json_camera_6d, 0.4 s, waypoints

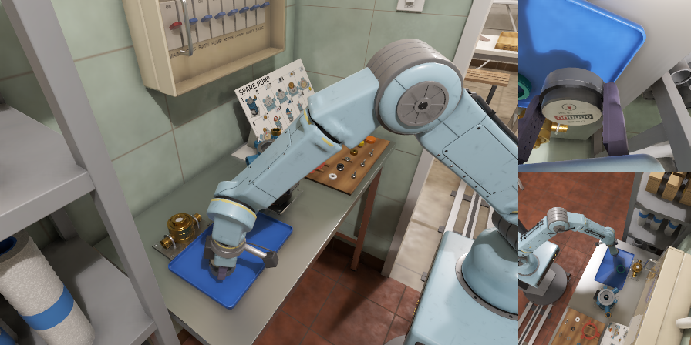R -80 214 653, -19 79 58, 2 59 -80, 57. Camera 625, -3 -81 -59
{"arm": {"position": [-0.080, 0.214, 0.653], "rotation": [0.982, 0.142, 0.125, 0.016, 0.595, -0.804], "gripper": 0.057}}

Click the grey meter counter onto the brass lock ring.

{"arm": {"position": [-0.184, 0.127, 0.721], "rotation": [0.953, 0.289, -0.087, -0.246, 0.578, -0.778], "gripper": 0.048}}
